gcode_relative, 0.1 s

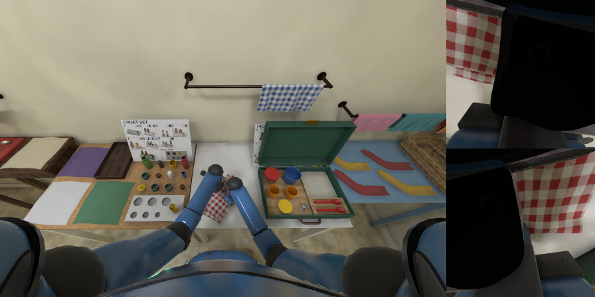R 448 -51 15, 0 1 -100, 77 -64 -1, 2. L 519 38 16, 0 0 -100, -77 64 0, 2. Base. Head 0 50. Camera 150 0 887, 62 0 -78, 0 -100 0

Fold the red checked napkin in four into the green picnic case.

T1 G91 G1 X0.0 Y0.0 Z0.0 A0.0 B0.0 C0.0 S0.3
T2 G91 G1 X-1.8 Y2.8 Z0.0 A0.0 B0.0 C0.0 S0.0
